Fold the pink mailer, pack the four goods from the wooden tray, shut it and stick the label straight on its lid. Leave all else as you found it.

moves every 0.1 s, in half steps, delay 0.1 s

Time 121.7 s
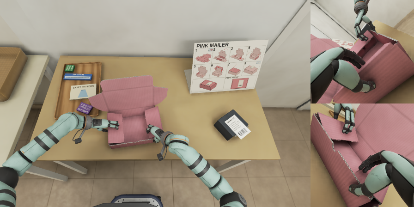C561 R504706321476597509444479580040t513513604i518564605m504567605e579681247 L454708330528596505406529481042t513486605i518432605m503431605e377662268

Rt499503500 L506520498493500535500t500494499m500504500
L504520499493500532500i500504500
L500514500496500522500t501493499i500505500m500503500
L497506500498500511500t501492499i500505499m500503499
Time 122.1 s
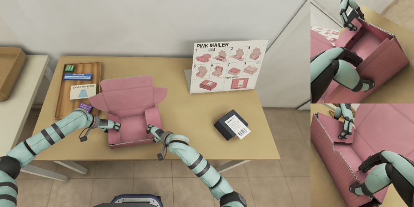C561 R504706321476597509444479580039t513514604i517564605m504567605e579681247 L453713330506600501402506480035t513483604i518436605m503435605e380656274

L496502498499500506500t501492499i500506499m500504499
L496502498t500491498i500506499m500504499
L496502498502500499500t500491498i500507499m500504499
L493500497502500496500t500491499i499508499m500505500
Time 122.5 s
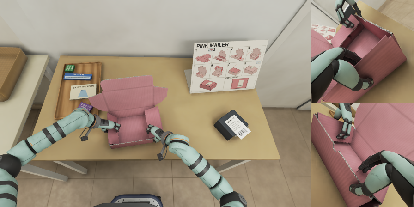C561 R504706321476597509444479580039t513514604i517564605m504567605e579681247 L452714330504600501402504480028t513479603i518438605m503437604e380656274

L493500497501500494500t501490499i499508499
L494500499501500494500t501490498i499510498m500506499
L496500498501500494500t501489497i500512497m500507498
Lt501488497i500513497m500508498
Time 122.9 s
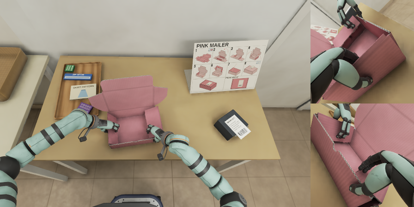C561 R504706321476597509444479580038t513514604i517564605m504567605e579681247 L452714330508600502402508480024t513476603i518440605m503439605e379657273

Lt501487497i500513497m500508498
Lt501486496i499513497m500508498
Lt501485496i499514497m500508498
Lt501483495i499514496m501508498
